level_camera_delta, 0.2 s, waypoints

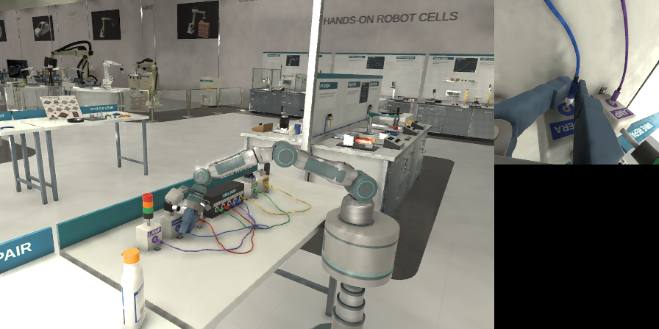R -248 692 1353, -28 88 -38, -48 -47 -74, 12. Base. Camera 736, 1 27 96, 100 -4 0

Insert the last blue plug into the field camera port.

R494500505500500500495 B500500500
